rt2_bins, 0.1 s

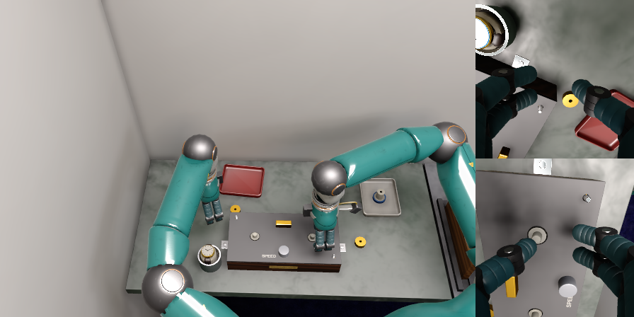R 422 -1 903, -1 0 -100, -93 37 1, 32, tips 0 -25 145, 12 24 146, -12 24 146. L 610 205 910, 0 0 -100, 99 -11 0, 31, tips 0 24 145, 12 -24 147, -12 -23 146. Base. Camera -27 391 1963, 56 -24 -79, -45 -89 -4

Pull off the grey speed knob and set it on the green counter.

0 131 142 127 128 128 123 190 128 128 128 128 128 128 128 128 128 127 132 128 128 128 107 191 128 128 128 128 128 128 128 128 128 128 128 128
